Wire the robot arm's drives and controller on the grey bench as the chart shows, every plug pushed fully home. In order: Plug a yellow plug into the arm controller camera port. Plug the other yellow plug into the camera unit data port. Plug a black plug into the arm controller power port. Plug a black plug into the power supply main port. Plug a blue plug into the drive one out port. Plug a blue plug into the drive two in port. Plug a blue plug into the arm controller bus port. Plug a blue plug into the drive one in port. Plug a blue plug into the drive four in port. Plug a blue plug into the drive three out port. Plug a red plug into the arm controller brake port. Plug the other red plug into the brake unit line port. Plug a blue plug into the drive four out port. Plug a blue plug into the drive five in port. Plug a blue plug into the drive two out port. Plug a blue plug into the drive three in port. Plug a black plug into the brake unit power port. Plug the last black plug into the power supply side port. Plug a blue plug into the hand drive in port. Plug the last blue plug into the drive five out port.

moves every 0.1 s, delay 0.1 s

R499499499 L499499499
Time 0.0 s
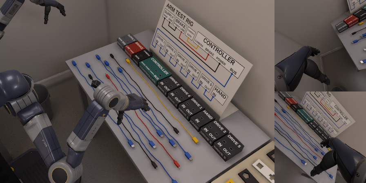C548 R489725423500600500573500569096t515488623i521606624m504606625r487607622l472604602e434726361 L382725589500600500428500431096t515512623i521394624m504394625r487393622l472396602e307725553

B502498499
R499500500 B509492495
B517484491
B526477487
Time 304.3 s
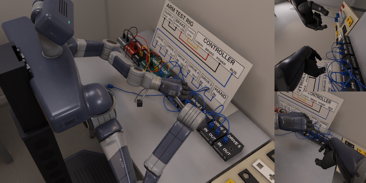C548 R539726413468593517576514564014t515526624i515568626m506543574r490540566l479539559e496721337 L546730452572564527437545563015t515474624i515432625m507457574r490460566l479461559e461727522

R471511541496491508500e528493518 L465487534484492496500
R471511542495492508500 L464488537484493497500
R471511542496492507500 L463489538484493498500
R471510541496492508500 L463489537484493500500e454519510
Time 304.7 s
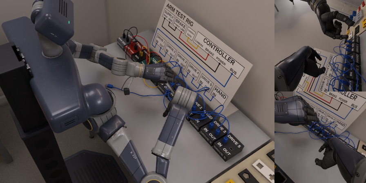C548 R526731431455589505564529571014t515526624i515568626m506543574r490540566l479539559e508718344 L531724467573565519434562542015t515474624i515432625m507457574r490460566l479461559e443739529

R471510541496492509500 L464489536484494502500e456513509
R471511541497492508500 L464488537484494503500e456510507
R471512541498492508500 L464488537484494504500e459506507
R471512541499492509500 L464489537484494505500e461500509
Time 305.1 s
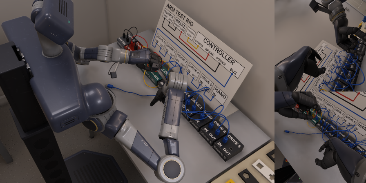C548 R513736449444582493550540577014t515526624i515568626m506543574r490540566l479539559e521717359 L515718484570570509429568518015t515474624i515432625m507457574r490460566l479461559e422746533

R471511540500492509500 L465489538484494507500e465495511
R471511540502493509500 L465488537485494509500e468490513
R471511540506494508500 L464488536486494510500e470485515
R471511539509495506500 L465488536487494510500e470482515
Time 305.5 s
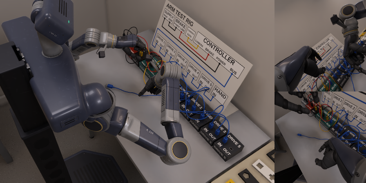C548 R500741467434574487534545582014t515526624i515568626m506543574r490540566l479539559e528720377 L500713500562578498422562495015t515474624i515432625m507457574r490460566l479461559e406744537

R471511538511497504500 L465488537487493511500
R471511537512499502500e493518521 L465487537488493512500
R471511536513501500500e492517518 L465487536488493513500
R471511536514502498500e490517518 L466487536489493513500
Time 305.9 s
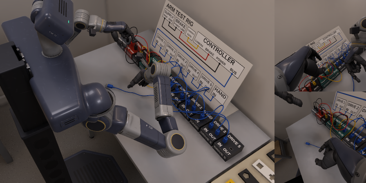C548 R487747485430572495528533590014t515526624i515568626m506543574r490540566l479539559e526727389 L484708516549586488414546476015t515474624i515432625m507457574r490460566l479461560e393736543

R472513533514502497500e488518516 L466487537490493513500
R474516529513502497500 L466487536490493513500
R477522522513502497500 L467487534490492513500
R480529514512502496500 L471488531491491514500
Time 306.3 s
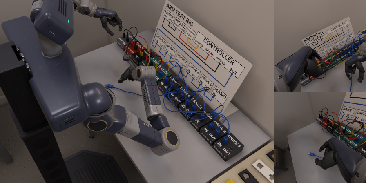C548 R475754500433573510530515594014t515526624i515568626m506543574r490540566l479539559e521735396 L468703532534592479411524460015t515474624i515432625m507457574r490460566l479461559e383726547

R483533508510501496500 L481492520492491514500e490468511
R486533504507501498500 L492495509493492512500e492466510
R492521501 L498497503496495508500e494476506
L499499500499498503500
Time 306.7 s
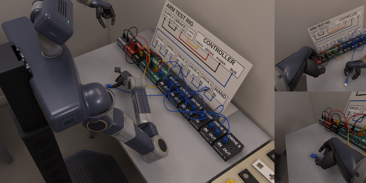C548 R467768504436574520531502595014t515526624i515568626m506543574r490540566l479539559e512746394 L461701540519594471415502447015t515474624i515432625m507457574r490460566l479461559e377713551

hold
hold
hold
hold
R500499498 L501500497
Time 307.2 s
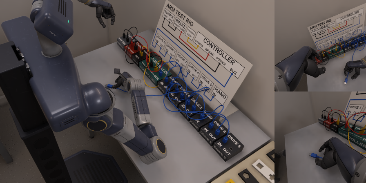C548 R468768504436574520532502595014t515526624i515568626m506543574r490540566l479539559e510747393 L460701540519594471415500447015t515474624i515432625m507457574r490460566l479461559e377710551

R501499497 L502500497
hold
hold
hold
R491504504500501500500t500501500i500497499
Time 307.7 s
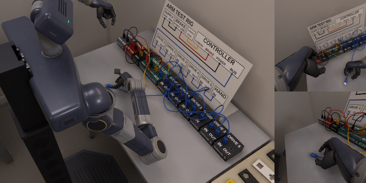C548 R468768504436574520532502595014t515526624i515568626m506543574r490540566l479539559e510747393 L461701540519594471415500447015t515474624i515432625m507457574r490460566l479461559e377710551

R483509509500502499500t501506499i501492498m500500499r500500499l500500499
R484511509500502499500t500502500i500497500m500501500r499500500l501500500
R489510506501502500500t500506499i500494499m500500498r500500499l500500499e494505506
R494510502t499501501i499499501m500500501r500500501l500500501
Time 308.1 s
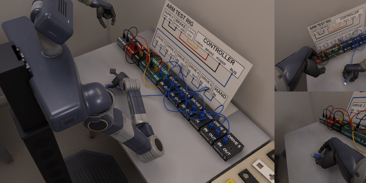C548 R463772507437575521534502594008t516530624i516563624m506543573r490540565l479539559e507749397 L461701540519594471415500447015t515474624i515432625m507457574r490460566l479461559e377710551

R498509499t500502501i500498501
R500506498t500502501i500498501
Rt500504500i501495500
Rt500501500i500497500
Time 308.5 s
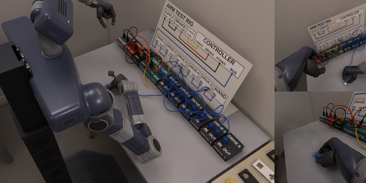C548 R461776508437574522535501594005t515532625i516561626m507543574r490540566l479539560e506751396 L461701540519594471415500447015t515474624i515432625m507457574r490460566l479461559e377710551

Rt501512496i502488496m500500498r500500499l500500498
Rt502523491i504478490m500500497r500500497
Rt503529487i505472486m500500497l501500497
Rm500500497r500500497
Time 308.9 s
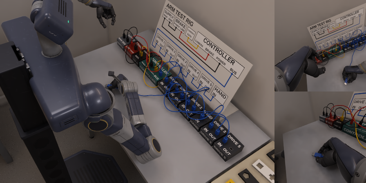C548 R461776508437574522535501594002t515534624i517559626m507543573r490540565l478539558e506751396 L461701540519594471415500447015t515474624i515432625m507457574r490460566l479461559e377710551

Ri503472486m500500497r500500497l501501497
Rt505528488m500500497r500500497
Rm500500497r500500497l500500498
R500497499t506528488m500500497r500500497l500500498
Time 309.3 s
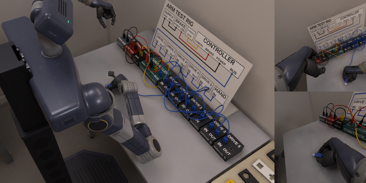C548 R461776508437574523535501594001t514535624i517559625m507544569r490540561l479540555e506751396 L461701540519594471415500447015t515474624i515432625m507457574r490460566l479461559e377710551

R500487499
R501474497m500500497r500501498l500501498
R503462492501499497500
R505454488503498494500e518484503
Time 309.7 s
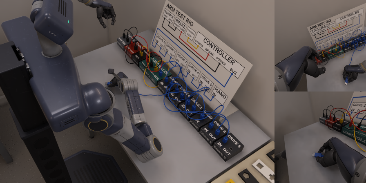C548 R462770507437574523535501594002t514534624i517559625m507544565r491540558l479540553e507750397 L461701540519594471415500447015t515474624i515432625m507457574r490460566l479461560e377710551

R506451486504497491500m500501498r499501499l500501499
R507450485505496490500
R510454483505496490500
R514460481505496489500t506528488r500502499e521477495
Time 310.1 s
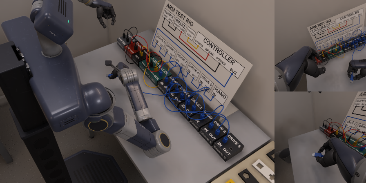C548 R465749502446580525531491595002t514534624i517559625m507545563r490541557l478542551e515742398 L461701540519594471415500447015t515474624i515432625m507457574r490460566l479461560e377710551

R518466479505496489500e519478487
R522472476505496489500e514481478
R527479474505497489500e508486469
R531485472505497490500e502491461
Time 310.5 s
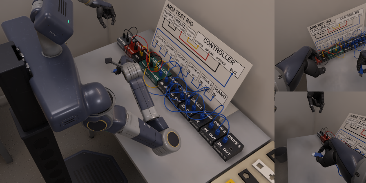C548 R474733493459586529523479595002t515534624i517559625m507545562r490543556l478542551e523733393 L461701540519594471415500447015t515474624i515432625m507457574r490460566l479461559e377710551

R535491470505497489500
R538496468504497489500
R540498467504497489500
R541499467504497489500
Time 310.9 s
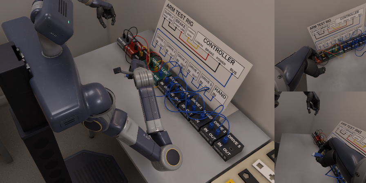C548 R490729480472590534515469594002t515534624i517559625m507545562r490543556l478542551e521731373 L461701540519594471415500447015t515474624i515432625m507457574r490460566l479461559e377710551

R541499468503497488500e477501463
R540499468503497488500e477500469
R540500468503497488500e477502474
R541500468503498488500
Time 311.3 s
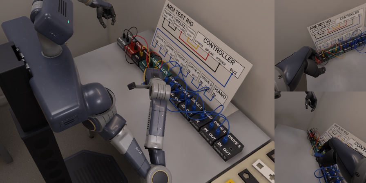C548 R509729466487591539504462592002t516534624i517559625m507545562r490543556l478542551e509732356 L461701540519594471415500447015t515474624i515432625m507457574r490460566l479461559e377710551

R541500467502498488500
R540500467502497488500
R540499468502497488500e490500491
R540499468501498487500e494497492
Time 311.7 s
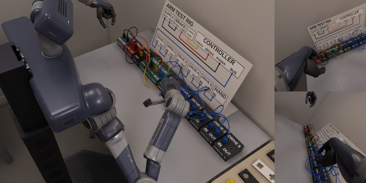C548 R528729452502590542494458590002t516534624i517559625m507545562r490543556l478542551e500734349 L461701540519594471415500447015t515474624i515432625m507457574r490460566l479461559e377710551

R540500468501498487500e496497495
R540500468501497488500e500496497
R540500468500497488500e503495498
R540499468499497487500e506493499
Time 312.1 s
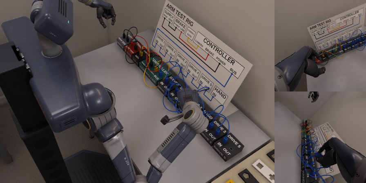C548 R547729438517588545483458589002t516534624i517559625m507545562r490543556l478542551e498733347 L461701540519594471415500447015t515474624i515432625m507457574r490460566l479461559e377710551

R540499469499498487500e508491499
R540500469499498488500e510490499
R541500468499497488500e512489500
R540500469499497488500e513488502
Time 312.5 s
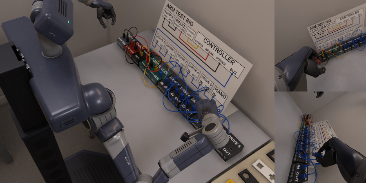C548 R566729424532583545471463588002t516534624i517559625m507545562r490543556l478542551e501730346 L461701540519594471415500447015t515474624i515432625m507457574r490460566l479461559e377710551

R536504471498497488500e512489503
R532508475498496487500e511491504
R529513478498496487500e510494504
R526518482497497488500t506529488i504473487
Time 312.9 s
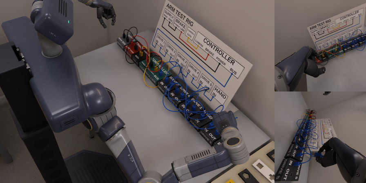C548 R583730411544577546460471587002t516534624i517559625m507545562r490543556l478542551e506725347 L461701540519594471415500447015t515474624i515432625m507457574r490460566l479461559e377710551

R519526487497497488500
R512534493497496488500
R507541497497496489500
R504543501498497491500e495515508
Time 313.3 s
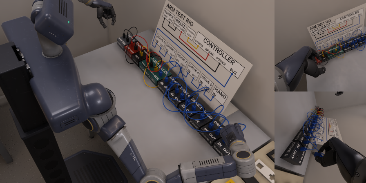C548 R592742405554570546451482585002t518534624i517559625m507545562r490543556l478542551e508727350 L461701540518594471415500447015t515474624i515432625m507457574r490460566l479461560e377710551

R504536504499498495500e498509507
R505525504t502528488
R503512503
R500503501
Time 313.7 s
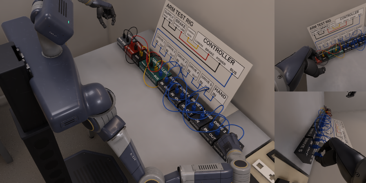C548 R595758406559566547446488584002t519534624i516559625m507545562r490543556l478542551e507732354 L461701540518594471415500447015t515474624i515432625m507457574r490460566l479461560e377710551

hold
hold
Rt501528488
hold
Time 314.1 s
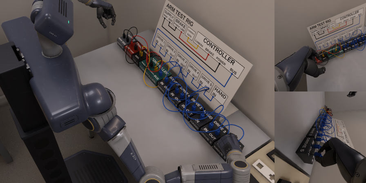C548 R595759406559566547447488584002t519534624i516559625m507545562r490543556l478542551e508732354 L461701540519594471415500447015t515474624i515432625m507457574r490460566l479461559e377710551

hold
R499499501
hold
Rt500528488
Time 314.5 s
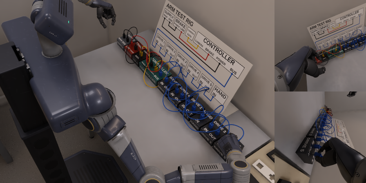C548 R595759407559566547447488584002t519534624i516559625m507545562r490543556l478542551e508732354 L461701540518594471415500447015t515474624i515432625m507457574r490460566l479461559e377710551

hold
hold
hold
R499499499496498496500
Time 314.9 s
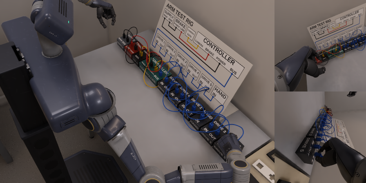C548 R595759407559566547447488584002t517535624i516559625m507545562r490543556l478542551e508732354 L461701540518594471415500447015t515474624i515432625m507457574r490460566l479461559e377710551

R499500499492497492500
R499500500494498494500i505472486
hold
R499501500
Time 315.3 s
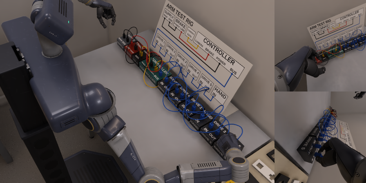C548 R596759406562565543444499583002t517535624i516559625m507545562r490543556l478542551e507732354 L461701540518594471415500447015t515474624i515432625m507457574r490460566l479461560e377710551

R499502499
R499504499
R500504499
R500503500
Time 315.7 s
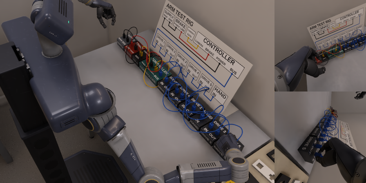C548 R596760406562565544444499583002t517535624i516559625m507545562r490543556l478542551e507733354 L461701540518594471415500447015t515474624i515432625m507457574r490460566l479461559e377710551

hold
hold
R500502499501500501500t502532485i506468483
R500503499502500501500t503535482i508465480
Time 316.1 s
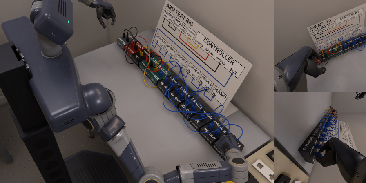C548 R596761406562565544444499583002t516535624i516559625m507545562r490543556l478542551e507733354 L461701540519594471415500447015t515474624i515432625m507457574r490460566l479461560e377710551

R501505499503499502500i507464480
R501507498505499503500i508464479
R502510497506500504500t504535482
R502512497506500504500
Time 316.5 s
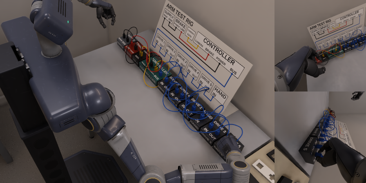C548 R596762406560564548443492582001t515535624i516559625m507545562r490543556l478542551e508733355 L461701540519594471415500447015t515474624i515432625m507457574r490460566l479461559e377710551

R503514497506500504500
R503515498505500504500
R503514498
hold
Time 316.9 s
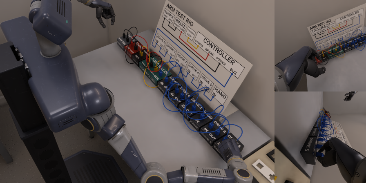C548 R596763406557562555443481580000t511539622i515562626m507545562r490543556l478542551e510732358 L460701540519594471415501447015t515474624i515432625m507457574r490460566l479461559e377710551

hold
hold
R499503502493500497500t504516494i504478492
R497499504487500493500t500501500i500499500e489502489
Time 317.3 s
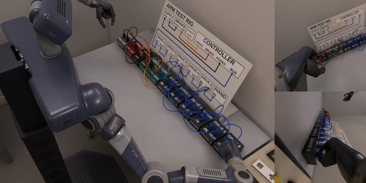C548 R596764406556562555443480580000t511540622i515563626m507545562r490543556l478542551e511732358 L460701540519594471415501447015t515474624i515432625m507457574r490460566l479461559e377710551

R497499504491500495500t500499500i500502500
R498500502497500498500t499499499i499503500
Rt500499499i500504500
Rt501494500i500505500m500500502r500499502l500499501
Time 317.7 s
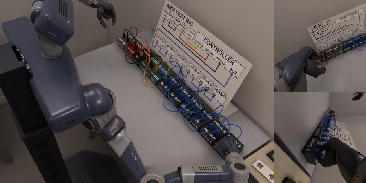C548 R595764406560564547442494582004t511535623i515565626m507545562r490543556l478542551e507733355 L461701540518594471415500447015t515474624i515432625m507457574r490460566l479461559e377710551

Rt503491501i500503499m500499507r500497503l500500503
Rt504491502i500501500m500498508r500499505l500499503
R496494497t503495502i500499500m500499507r500499503l501497504
R491486493t501499501m499500505r500500502l501498504
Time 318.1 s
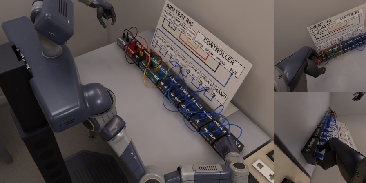C548 R595764407560564547442494581014t513527623i515569626m507543569r490541559l478541554e507733355 L461701540519594471415500447015t515474624i515432625m507457574r490460566l479461559e377710551

R487477490500502501500m500500502r500500502l501499503
R485469489500504504500m500501502r500500502
R485462490501507507500r500500502l500500502e491493485
R484458492502510510500r500500502e491491484
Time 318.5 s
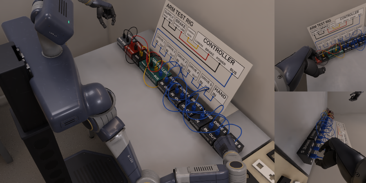C548 R590755403560566545445493583015t515526624i515568626m507543573r490541562l479539558e503733351 L461701540518594471415500447015t515474624i515432625m507457574r490460566l479461559e377710551

R479460497502512512500r500500502e489493485
R474464503502513513500r500500502e486497487
R469469507503513513500e484500489
R465473510503513513500r500499501e483501490
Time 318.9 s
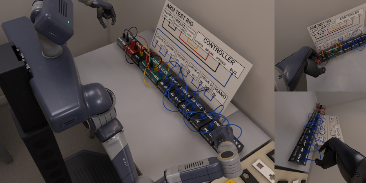C548 R581738401555575537463483591015t515526624i515568626m507544574r490541565l478539559e498730344 L461701540518594471415500447015t515474624i515432625m507457574r490460566l479461560e377710551

R461478514502513513500e482502491
R457483519502513513500e482503492
R456486521503513513500e483503493
R455488521503513513500e485501494
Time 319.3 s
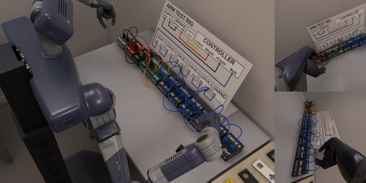C548 R564728407547584529487475596015t515526624i515568626m507544574r490540566l478539559e489731340 L461701540518594471415500447015t515474624i515432625m507457574r490460566l479461559e377710551

R457489520503513513500e489499496
R461490519502513513500e497504502
R468491516502513514500e504505505
R474493513503513514500e504498500
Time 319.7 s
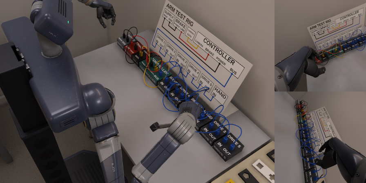C548 R545723416535591523512471595015t515526624i515568626m507544574r490540566l478539559e485732338 L461701540518594471415500447015t515474624i515432625m507457574r490460566l479461559e377710551

R481495509503513513500
R487496506502513513500
R492497504502513513500
R497498501502513513500
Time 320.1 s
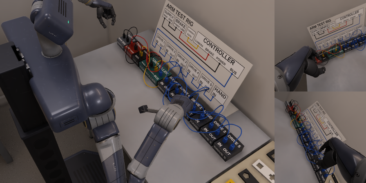C548 R536721421520596521536473589015t515526624i515568626m507544574r490540566l479539559e487730337 L461701540518594471415500447015t515474624i515432625m507457574r490460566l479461559e377710551

R499499500502513513500
R501500499502513513500
R501500499502513512500
R501499499502513512500
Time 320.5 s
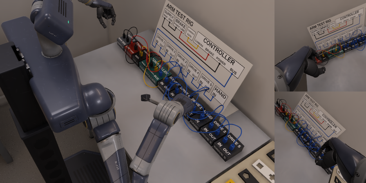C548 R535721421505598521558480579015t515526624i515568626m507544574r490540566l479539559e490726336 L461701540519594471415500447015t515474624i515432625m507457574r490460566l479461559e377710551

R501499499502513513500e506489496
R501500499502513513500
R500500499502513512500
R500500499502513512500
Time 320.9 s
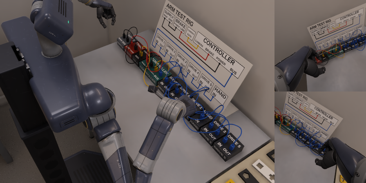C548 R535721421490596525576491564015t515526624i515568626m507544574r490540566l479539559e493721335 L461701540519594471415500447015t515474624i515432625m507457574r490460566l479461559e377710551

R500500499502509509500
R499500499501504504500
hold
hold
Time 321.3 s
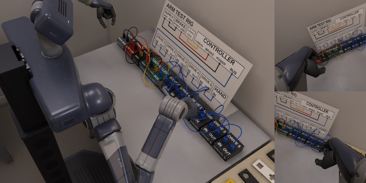C548 R535721421481594529585500553015t515526624i515568626m507544574r490540566l479539559e495720335 L461701540518594471415500447015t515474624i515432625m507457574r490460566l479461559e377710551

hold
hold
hold
hold
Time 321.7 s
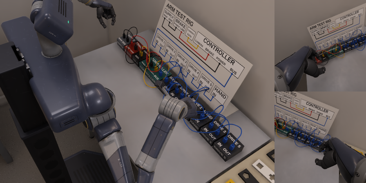C548 R535721421482594529585500553015t515526624i515568626m507544574r490540566l479539559e495720335 L461701540519594471415500447015t515474624i515432625m507457574r490460566l479461559e377710551

hold
hold
hold
hold
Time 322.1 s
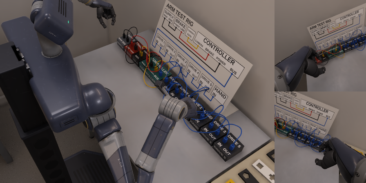C548 R535721421482594529585500553015t515526624i515568626m507544574r490540566l479539559e495720335 L461701540518594471415500447015t515474624i515432625m507457574r490460566l479461559e377710551

done
